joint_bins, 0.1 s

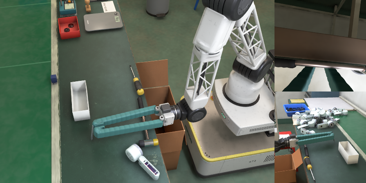R joints -32 34 145 27 -91 0, 882 297 64, 100 9 3, -9 100 0, 4. Torso joints 132. Camera 871 995 1034, -14 -66 -74, -98 19 1

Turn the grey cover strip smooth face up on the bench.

128 128 128 128 129 128 31 128
